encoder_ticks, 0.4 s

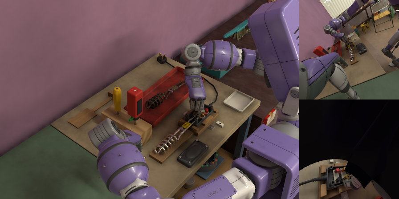R joints 106 30 -73 77 114 -100 -93, 483 -91 905, -1 1 -100, -80 60 1, 10, tips 15 29 124, 15 65 125, 7 43 71, -10 40 65. L joints 115 82 -76 102 122 -78 -58, 435 324 983, 1 0 -100, -23 97 0, 66, tips 15 8 124, 16 -102 125, 6 -43 74, -10 -40 66. Torso joints 373. Base. Camera -154 909 1926, 51 -57 -64, -74 -68 2
3256,2391,1218,2929,3342,907,989,10,15,29,124,15,65,125,7,43,71,-10,40,65,3359,2984,1180,3209,3438,1163,1383,66,15,8,124,16,-102,125,6,-43,74,-10,-40,66,373,0,0,2048

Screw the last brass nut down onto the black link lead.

3254,2392,1217,2931,3338,911,994,3,15,34,124,15,61,125,6,43,75,-10,40,66,3360,2984,1180,3209,3437,1163,1384,66,15,8,124,16,-102,125,6,-44,74,-10,-40,66,373,0,0,2048
